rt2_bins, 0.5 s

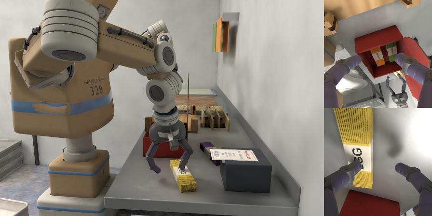R 381 -264 35, 4 28 -96, -96 -25 -11, 50, tips 0 -33 146, 0 34 147. L 336 161 173, 11 -45 -89, 96 -17 20, 51, tips 0 34 146, 0 -33 146. Base. Camera 441 -949 343, -12 97 -21, 99 12 0

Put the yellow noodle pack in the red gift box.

0 152 130 135 125 134 127 150 128 125 128 128 128 128 128 128 128 128 128 128 151 128 128 128 128 128 128 128 128 128
